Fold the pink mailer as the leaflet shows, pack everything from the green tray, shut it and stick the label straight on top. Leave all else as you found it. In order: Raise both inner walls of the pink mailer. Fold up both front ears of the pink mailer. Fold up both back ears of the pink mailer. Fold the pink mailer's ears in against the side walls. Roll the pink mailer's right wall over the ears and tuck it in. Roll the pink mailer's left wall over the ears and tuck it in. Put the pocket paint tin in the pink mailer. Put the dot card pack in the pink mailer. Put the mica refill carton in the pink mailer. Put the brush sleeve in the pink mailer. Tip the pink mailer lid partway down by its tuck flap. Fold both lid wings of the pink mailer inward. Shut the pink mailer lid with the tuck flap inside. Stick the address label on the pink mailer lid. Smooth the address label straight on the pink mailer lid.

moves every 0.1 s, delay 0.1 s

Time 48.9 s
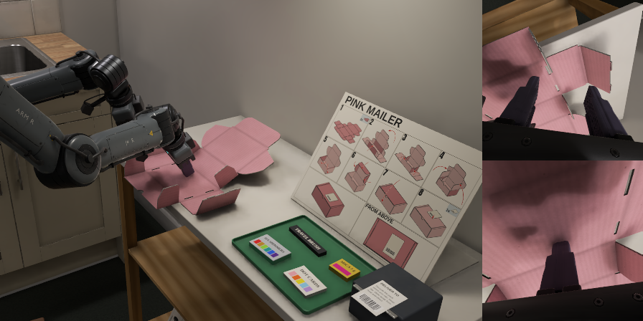C528 R466683576526588540446479581000e418621471 L431659581523591534491467594060e337631561

L489501493511514498500
L489502493511514499500
L489502493511514499500
L489501492511515498500
L489501492511515498500
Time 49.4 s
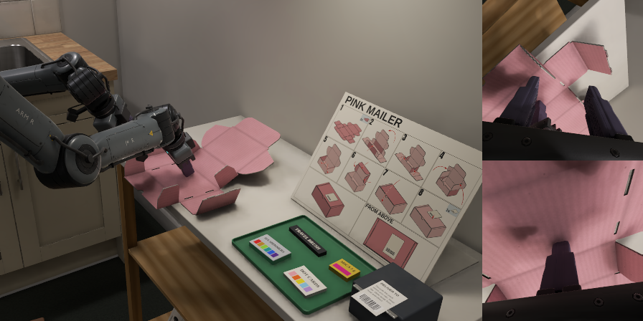C528 R466683576526588540446479581000e418621471 L427659577536581546514446583060e328627578

L489502492511514498500
L490501492511514498500
L490502492510514499500
L491504492510514499500
L493506493511514499500
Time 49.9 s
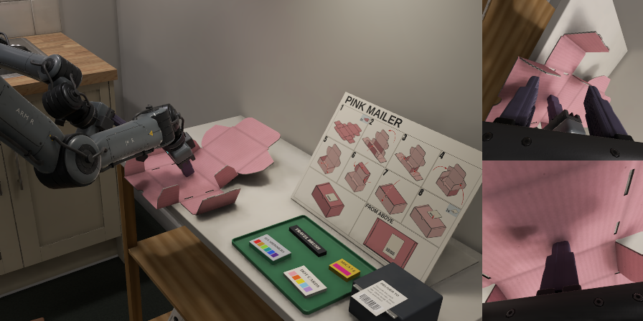C528 R466683576526588541446479581000e418621471 L422660573554568550534428561060e335603605

L496510496510513499500
L499515497509512499500
L501518501509511499500
L502521502510512500500
L502519504509511500500
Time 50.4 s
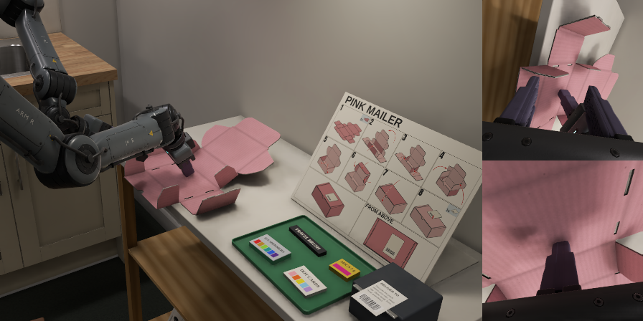C528 R466683576526588540446479581000e418621471 L423666572566557549542418540060e356580607

L500510503505506500500
hold
hold
hold
hold
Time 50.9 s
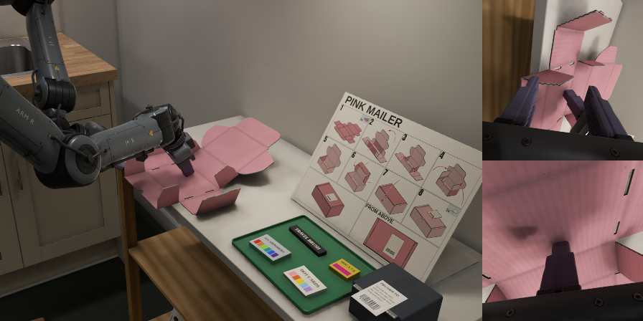C528 R466683576526588540446479581000e418621471 L424669574570554547545416531060e367571600

L497502499
L496502498
L494503498
hold
hold
hold
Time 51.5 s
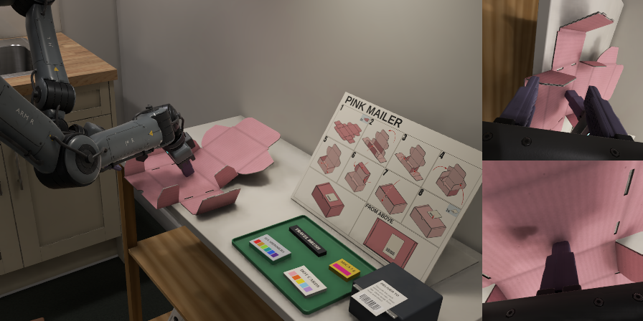C528 R466683576526588540446479581000e418621471 L424670573570554547545416531060e367571600

L501503501e505498495
L505505503
L507504503
L506503505
L504499503
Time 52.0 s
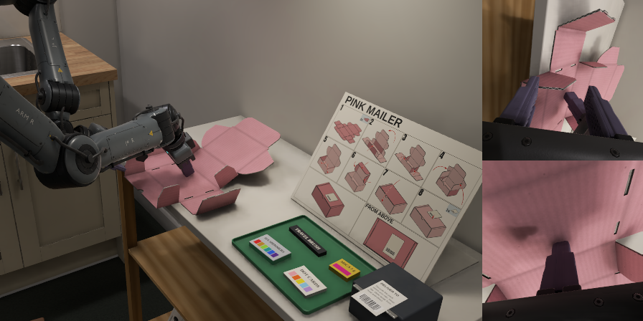C528 R466683576526588540446479581000e418621471 L426671575569554547545416531061e370570598

L505495504500500500500
L507493506499499502500
L509493507497499506500
L511494509494500510500
L514495510492500513500e485494516
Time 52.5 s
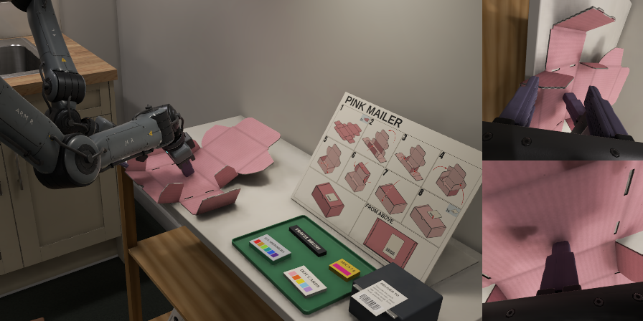C528 R466683576526587541446479581000e418621471 L429668576564563544552422535061e367568602

L516496512491499514500e487497513
L516498512491499514500
L517500512491500514500
L516503511491500514500
L514507510491500515500
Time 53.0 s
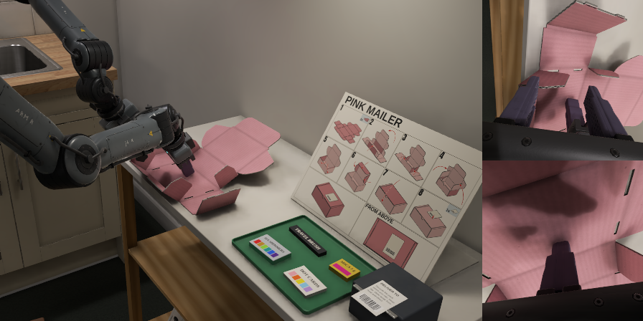C528 R466683576526588541446479581000e418621471 L436665581543586529571448548060e362564607

L513509510491500515500
L512511509491499515500
L510513508492499514500
L508513506495500508500
L506512505
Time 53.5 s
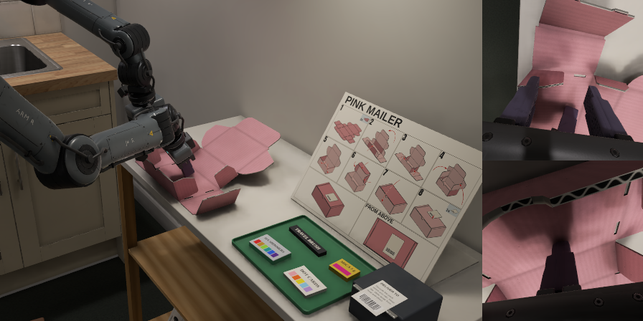C528 R466683576526588540446479581000e418622471 L444667586517598512581479555060e369563600

L503513503
R494518495 L501513502
R499503500 L498513500
R506485504
R516468503498500500500
